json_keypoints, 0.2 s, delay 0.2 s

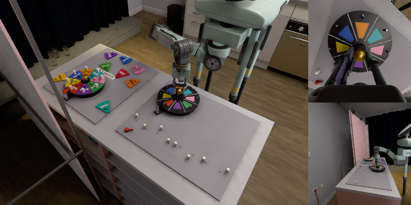R 513 -53 106, 0 0 -100, -54 84 0, 32. Base. Camera 1235 345 855, -54 -43 -72, -61 79 -1
{"arm": {"points": [513.4, -53.1, 226.3, 527.1, -75.1, 106.3, 499.3, -31.3, 106.3]}, "base": [0.0, 0.0, 0.000]}

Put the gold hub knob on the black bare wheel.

{"arm": {"points": [512.3, -51.8, 215.9, 517.5, -60.4, 95.9, 506.8, -43.5, 95.9]}}
